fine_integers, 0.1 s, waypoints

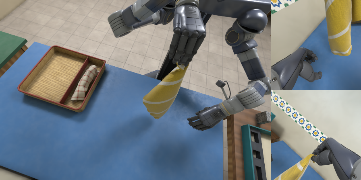R 527 -88 528, 48 15 -87, 83 26 50, 0, tips 17 37 125, 21 51 126, 5 46 125, -13 47 122, -27 49 109. L 539 110 196, -10 -18 -98, -82 57 -2, 44, tips 15 -17 124, 21 -76 126, 4 -76 125, -12 -77 122, -27 -79 109. Base. Camera 814 -169 817, -45 -7 -89, -32 94 9
52718,-8808,52802,16465,22293,5922,0,1678,3705,12545,2060,5064,12572,454,4569,12491,-1251,4691,12189,-2715,4876,10941,53893,10994,19642,13790,-26277,1639,4437,1475,-1675,12426,2092,-7604,12576,371,-7620,12529,-1245,-7658,12178,-2749,-7895,10898,0,0,0

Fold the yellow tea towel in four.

52027,-7235,52492,13347,24916,6468,0,1704,5621,11861,1974,3968,12179,431,4317,12341,-1250,4736,12153,-2709,4913,10938,54197,12991,18452,11647,-27901,1107,4442,1479,-1645,12431,2097,-7615,12575,374,-7627,12525,-1287,-7682,12160,-2787,-7876,10892,50,-13,3
